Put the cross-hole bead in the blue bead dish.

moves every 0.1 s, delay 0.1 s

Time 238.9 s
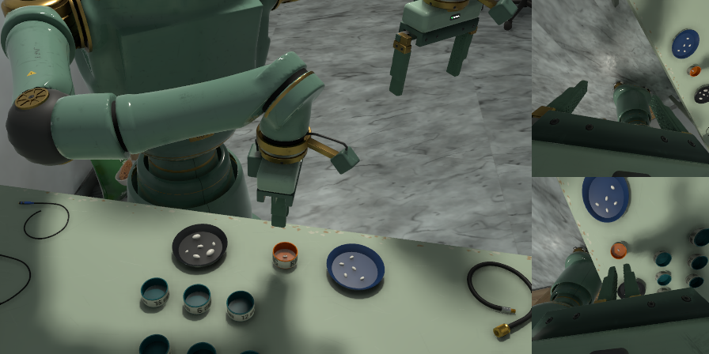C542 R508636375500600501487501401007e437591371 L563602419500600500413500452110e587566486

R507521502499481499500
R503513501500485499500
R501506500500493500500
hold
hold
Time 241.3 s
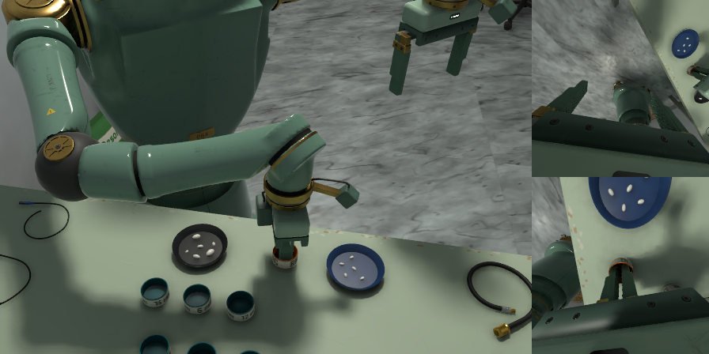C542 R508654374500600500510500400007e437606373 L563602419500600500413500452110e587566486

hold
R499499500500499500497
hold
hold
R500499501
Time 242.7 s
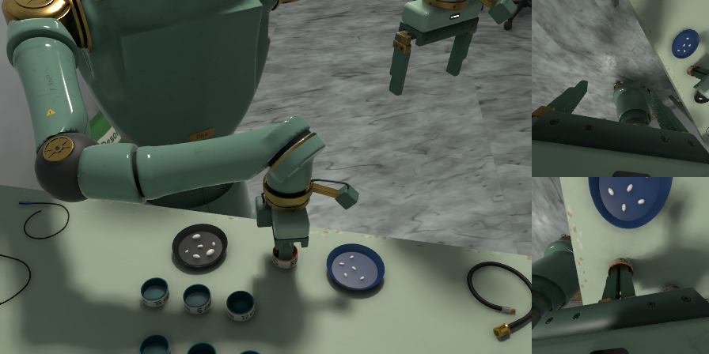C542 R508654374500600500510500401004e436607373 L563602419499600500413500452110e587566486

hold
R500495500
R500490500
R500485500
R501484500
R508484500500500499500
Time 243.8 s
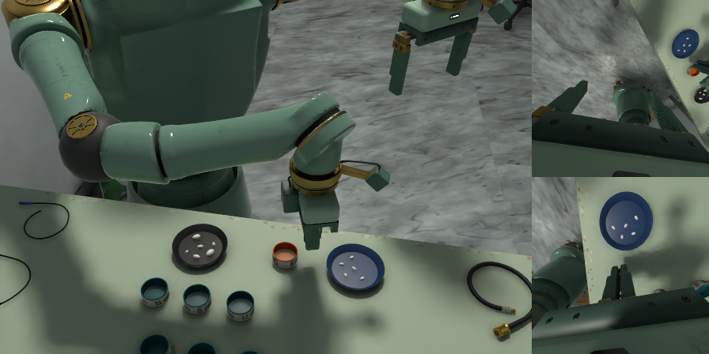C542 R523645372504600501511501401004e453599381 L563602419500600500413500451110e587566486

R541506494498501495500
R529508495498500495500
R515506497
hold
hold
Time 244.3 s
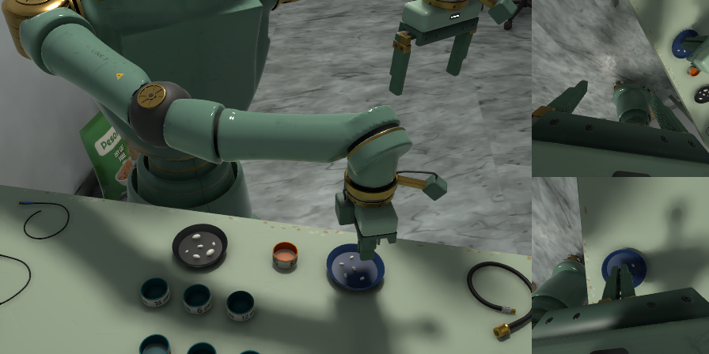C542 R539648369509600500510499401004e465598391 L563602419500600500413500452110e587566486

hold
R499506500
R499512501501500500500
R499514500
R500511500
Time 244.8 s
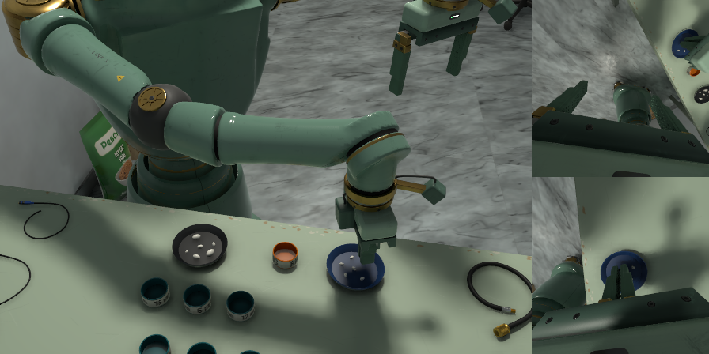C542 R539652369510600501510500401004e465600392 L563602419499600500413500452110e587566486

R500507501
R499504501
hold
hold
hold
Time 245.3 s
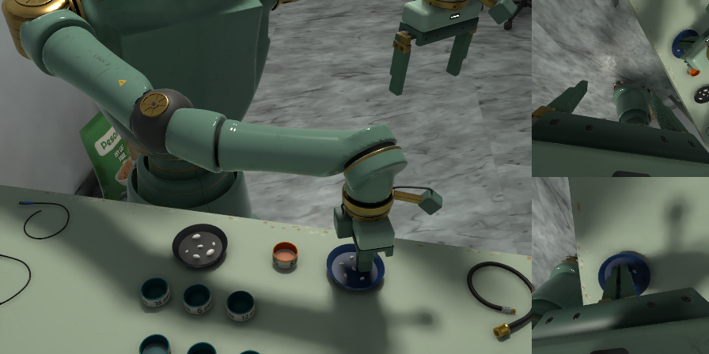C542 R539654369510600501510500401004e465601392 L563602419500600500413500452110e587566486

R500499500500500500510
R500499500500500499508
hold
R500499501500500500500
R500499501
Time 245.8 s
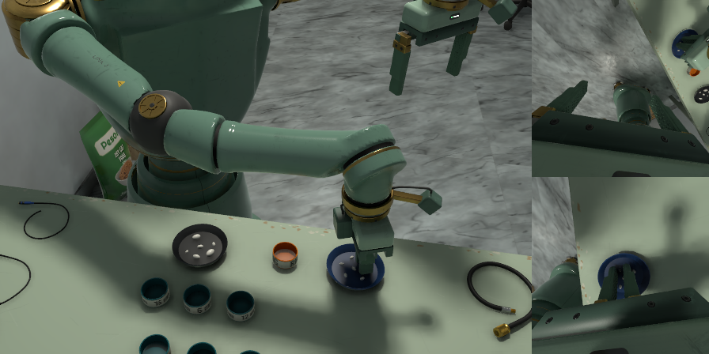C542 R539654369510599501510500401012e465601392 L563602419500600500413500452110e587566486

R500495501
R499490500
R499480500
R499471501500500500518
R499461501
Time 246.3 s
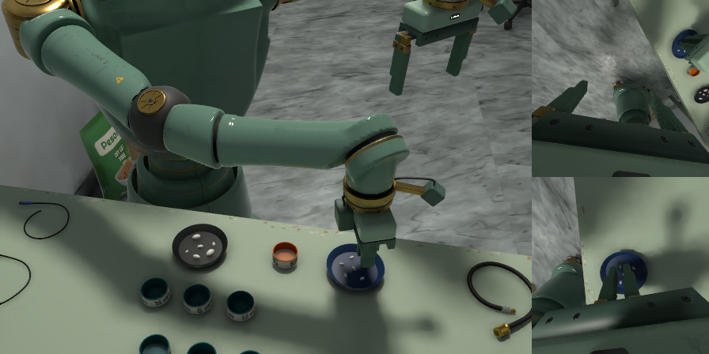C542 R539647369510599501510500401030e464598391 L563602419499600500413500452110e587566486

R499456501
R499460501
R499469501
R499482501
hold
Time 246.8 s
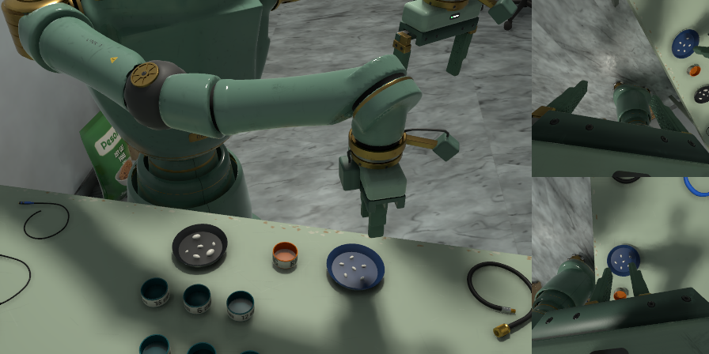C542 R539629370510599501510500401030e465588391 L563602419499600500413500452110e587566486

hold
R500499500
hold
hold
hold
hold
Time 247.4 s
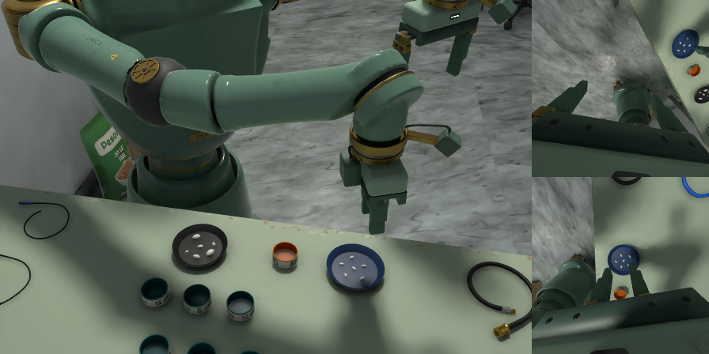C542 R539629370510599501510500401030e466588391 L563602419499600500413500452110e587566486

hold
hold
hold
hold
hold
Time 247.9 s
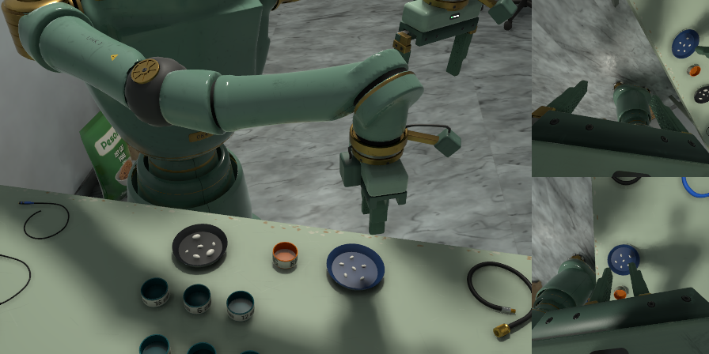C542 R539629370510599501510500401030e466588391 L563602419499600500413500452110e587566486

done
